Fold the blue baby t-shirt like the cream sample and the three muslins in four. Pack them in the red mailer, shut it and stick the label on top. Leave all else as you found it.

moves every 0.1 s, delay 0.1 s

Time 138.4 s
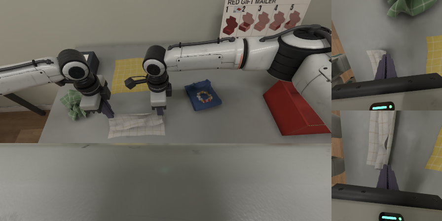C562 R493629315500600495494505600002e565545304 L441629312501600495494505600002e379549275 E500562

R500483506504500500500e502485502 L500483505504500500500
R500482507504500500500 L500482507504500500500
R500481507504500500500 L499482508504500501500
R500481509504500500500 L499481509504500501500
R499480510504500500500 L499480510504500500500
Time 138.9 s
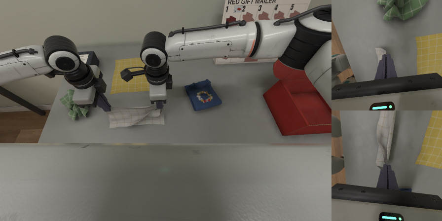C562 R493619319500600503494497600002e566538305 L440619316500600503494497600002e377545274 E500562

R499480511504500500500 L499480511504500500500
R500479511505500500500 L499479512504500500500
R500478512505500500500 L500478512505500501500
R499478513504500500500 L499478513505500501500
R499479512504500500500 L499479513504500500500
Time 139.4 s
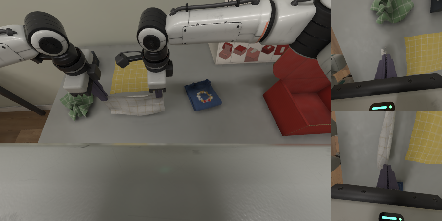C562 R492607325499599511494489599002e567532306 L440607322499599511494489599002e377542275 E500562

R499487508 L499487508502500500500
R500496503
hold
hold
L500500500
